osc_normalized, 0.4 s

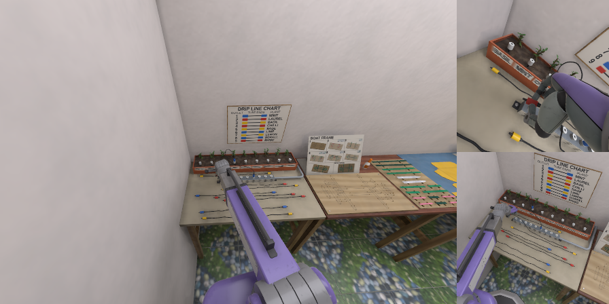R 722 59 100, -1 5 -100, 98 -18 -2, 0, tips 18 36 104, 19 58 104, 7 32 70, -8 29 64, -17 31 55. Base. Camera 39 152 893, 74 -17 -64, -23 -97 0

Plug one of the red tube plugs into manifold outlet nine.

[-0.053, -0.542, 0.240, -0.416, 0.082, 0.026, 0.99, 0.010, 0.025, -0.025, 0.005, -0.026, -0.025, 0.000, 0.000, 0.000, 0.000, 0.000, 0.000, 0.000, 0.000, 0.000, 0.000, 0.000, 0.000]
